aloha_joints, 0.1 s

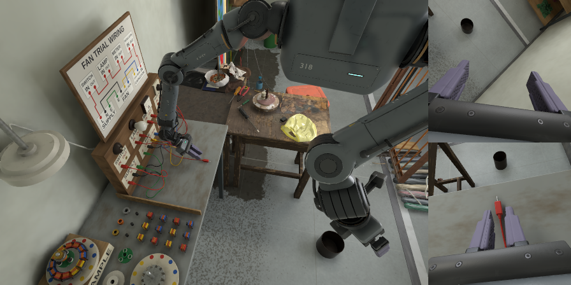R joints 29 60 -126 54 13 55 -166, 117 -470 53, -13 70 -70, 99 17 -1, 21. L joints 120 -5 -139 89 -75 41 123, 457 153 466, -22 48 -85, 67 71 22, 94. Torso joints 685. Camera 771 -65 1040, -59 -28 -76, -39 92 -4
[2.092, -0.089, -2.433, 1.555, -1.309, 0.716, 2.142, 1.00, 0.503, 1.041, -2.198, 0.936, 0.219, 0.954, -2.905, 0.22, 0.685]

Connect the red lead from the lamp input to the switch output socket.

[2.092, -0.089, -2.433, 1.555, -1.308, 0.716, 2.143, 1.00, 0.504, 1.044, -2.199, 0.943, 0.220, 0.943, -2.906, 0.22, 0.685]
